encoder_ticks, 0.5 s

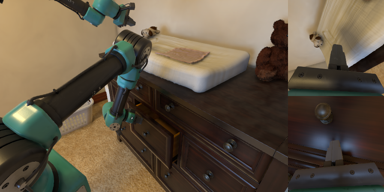R joints -9 78 116 -134 75 -32, 605 -66 183, 69 -43 -59, 27 90 -33, 0. L joints -9 35 97 -124 8 31, 800 106 664, 79 -21 -57, -60 -13 -79, 0. Camera 26 -558 805, 67 53 -52, 59 -80 -5
1948,2932,3366,527,2903,1682,0,1950,2449,3155,637,2145,2399,0

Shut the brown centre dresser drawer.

1983,2933,3297,500,2889,1639,0,1949,2449,3155,639,2145,2397,0
